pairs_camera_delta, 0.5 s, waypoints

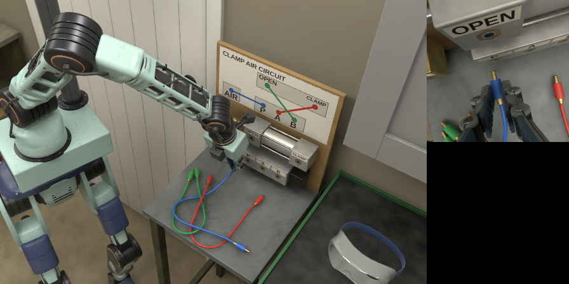R 62 63 1323, 20 45 87, 80 44 -41, 14. Base. Camera 1075, 1 -69 -72

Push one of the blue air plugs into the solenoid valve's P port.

position x=+8 y=+2 z=+5 rotation rx=-0.1 ry=-0.2 rz=-0.2 grip=-13 | base forward=+0 left=+0 turn_left=+0.0
